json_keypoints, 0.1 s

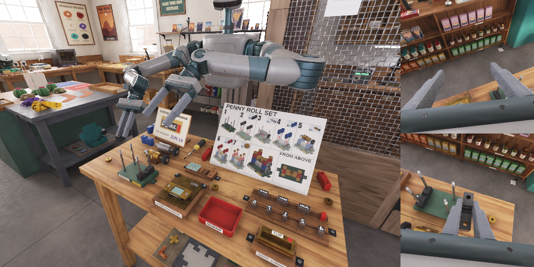R 751 -107 163, 65 22 -72, 32 -95 0, 22. L 760 170 318, 82 -8 -57, -10 -100 0, 104. Base. Camera 1098 619 538, -69 -55 -46, -62 78 -1
{"right": {"points": [672.6, -133.8, 249.5, 744.5, -87.6, 162.8, 757.8, -127.4, 162.7]}, "left": {"points": [662.4, 179.5, 386.3, 754.5, 108.7, 317.5, 766.2, 231.7, 317.7]}, "base": [0.0, 0.0, 0.000]}

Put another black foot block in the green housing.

{"right": {"points": [691.7, -78.6, 265.5, 772.0, -54.9, 178.9, 775.3, -75.0, 178.9]}, "left": {"points": [662.2, 179.7, 386.4, 754.3, 108.9, 317.7, 766.1, 231.8, 317.8]}, "base": [0.0, 0.1, 0.000]}
